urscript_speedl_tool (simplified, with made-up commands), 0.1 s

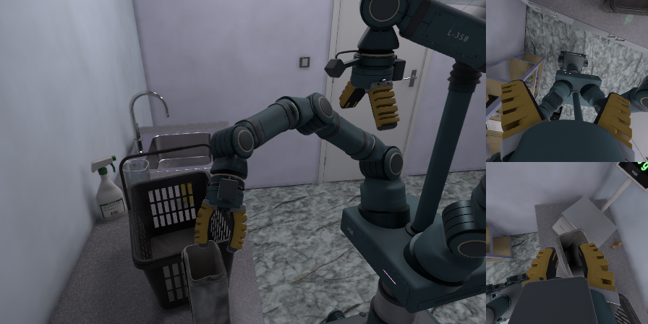R -57 407 457, -14 66 -74, -97 -23 -2, 36. L 228 227 599, 0 100 0, -25 0 97, 87. Camera 839, -1 47 88, 100 3 0

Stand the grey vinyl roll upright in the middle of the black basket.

right: speedl(in_tool([-0.047, -0.025, 0.070, 0.10, -0.14, -0.03]), a=5)
right: rq_move(155)
left: speedl(in_tool([0.000, 0.000, 0.000, 0.00, 0.00, 0.00]), a=5)
left: rq_move(1)
